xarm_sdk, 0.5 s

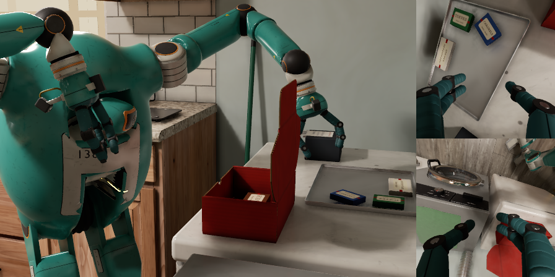R 399 -115 205, 24 26 -94, -80 59 -4, 37, tips 0 -28 145, 12 27 146, -12 27 146. L 356 524 106, 31 16 -94, -52 -80 -31, 70, tips 0 44 146, 12 -43 147, -12 -43 147. Base. Camera 1234 -485 435, -79 57 -23, 59 81 -1
right.set_servo_cartesian([398.9, -115.1, 205.4, -177.4, 20.5, -125.5])
right.set_gripper_position(250)
right.move_thumb(0.0, -27.5, 145.0)
right.move_index(11.5, 26.7, 146.2)
right.move_middle(-11.5, 26.7, 146.2)
left.set_servo_cartesian([356.1, 524.0, 106.3, -162.0, -9.4, -36.4])
left.set_gripper_position(470)
left.move_thumb(0.0, 44.0, 145.8)
left.move_index(11.5, -42.7, 146.7)
left.move_middle(-11.5, -42.9, 146.6)
base.move(0.0, 0.0, 0.0)

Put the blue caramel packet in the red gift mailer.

right.set_servo_cartesian([398.8, -115.2, 205.5, -177.4, 20.5, -125.5])
right.set_gripper_position(252)
right.move_thumb(0.0, -27.8, 145.1)
right.move_index(11.5, 26.9, 146.1)
right.move_middle(-11.5, 26.9, 146.1)
left.set_servo_cartesian([424.9, 499.4, 94.4, -168.7, -15.3, -14.7])
left.set_gripper_position(472)
left.move_thumb(0.0, 44.3, 145.8)
left.move_middle(-11.5, -43.0, 147.0)
